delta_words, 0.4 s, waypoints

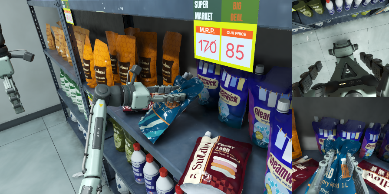R 62 334 654, 90 23 36, 34 11 -93, 39. L -445 303 620, 0 100 0, 54 0 -84, 116. Camera 1379, -5 46 89, 99 11 0

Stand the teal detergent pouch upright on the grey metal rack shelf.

R left 19 up 29 near 11 tipaway 6 ccw 5 tipright 14 close 4 L left 1 tipaway 0
